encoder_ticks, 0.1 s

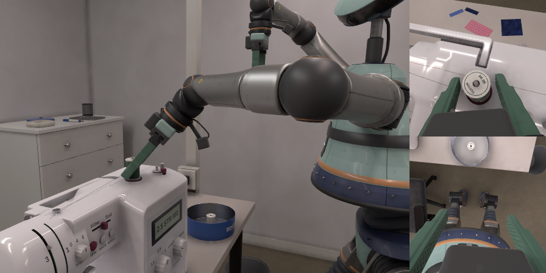R joints 139 12 -99 84 -43 97 -109, 347 -15 492, 0 0 -100, 0 -100 0, 80. L joints 107 70 -106 110 58 -69 66, 536 389 296, 61 22 -76, 33 -94 -2, 47. Torso joints 364. Camera 146 942 488, 36 -92 -17, -93 -37 1
3629,2189,921,3008,1560,3156,810,80,3262,2847,840,3303,2713,1264,2797,47,364

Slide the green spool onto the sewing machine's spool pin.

3629,2190,922,3009,1561,3156,811,80,3289,2870,861,3348,2735,1220,2795,52,365
